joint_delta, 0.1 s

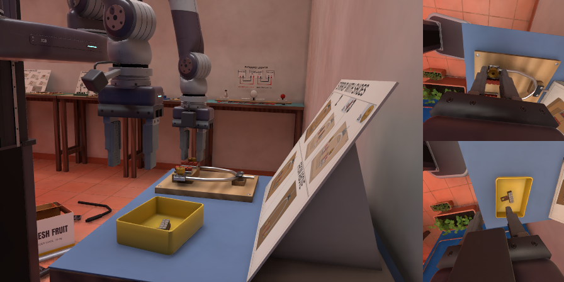R joints 7 39 42 78 0 21 -104, 452 -237 123, 0 0 -100, 99 12 0, 54. L joints -15 52 37 76 0 15 -72, 434 87 63, -1 0 -100, 100 5 -1, 30. Torso joints 901. Base. Camera 764 -759 267, -31 93 -18, 95 32 3

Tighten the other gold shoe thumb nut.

L500499501501500499500500 B500500500
